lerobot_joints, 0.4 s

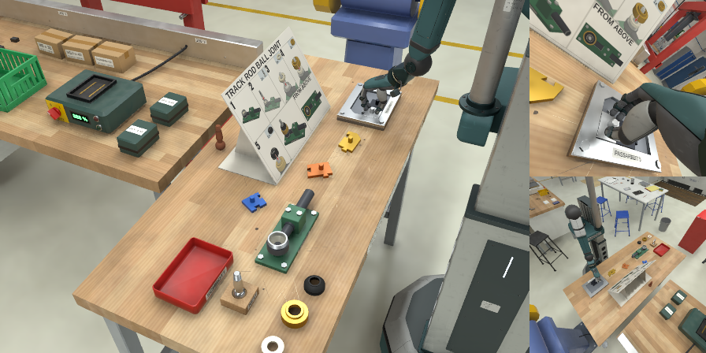R joints -71 52 118 -30 -3, 216 483 41, 4 3 -100, 30 95 4, 21, tips 15 29 124, 24 65 126, 6 66 125. Torso joints 778. Base. Camera -1113 158 961, 65 36 -67, 45 -89 -4
{"j1.pos": -70.5, "j2.pos": 52.4, "j3.pos": 118.5, "j4.pos": -30.4, "j5.pos": -2.6, "grip.pos": 22, "thumb_x.pos": 15.1, "thumb_y.pos": 29.0, "thumb_z.pos": 124.3, "index_x.pos": 24.2, "index_y.pos": 64.6, "index_z.pos": 125.5, "middle_x.pos": 5.9, "middle_y.pos": 65.9, "middle_z.pos": 125.4, "t1.pos": 777.7, "forward.pos": 0.0, "left.pos": 0.0, "turn_left.pos": 0.0}

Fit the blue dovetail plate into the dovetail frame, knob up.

{"j1.pos": -70.6, "j2.pos": 43.8, "j3.pos": 121.9, "j4.pos": -25.2, "j5.pos": -2.6, "grip.pos": 26, "thumb_x.pos": 15.2, "thumb_y.pos": 27.5, "thumb_z.pos": 124.3, "index_x.pos": 24.2, "index_y.pos": 66.1, "index_z.pos": 125.8, "middle_x.pos": 5.9, "middle_y.pos": 67.2, "middle_z.pos": 125.5, "t1.pos": 777.7, "forward.pos": 0.2, "left.pos": 0.0, "turn_left.pos": 0.0}
